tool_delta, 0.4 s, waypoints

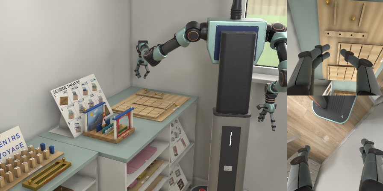R 787 889 2064, 0 100 0, -22 0 97, 126, tips 0 -75 146, 12 74 147, -12 74 147. L -9 711 2539, -2 100 1, 89 3 -45, 26, tips 0 22 145, 12 -21 147, -12 -21 147. Base. Camera 882, 0 32 95, 100 0 0

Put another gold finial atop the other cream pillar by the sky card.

R499500500500500500500t500500500i500500500m500500500 L594574592504498444499t500500500i500500500m500500500
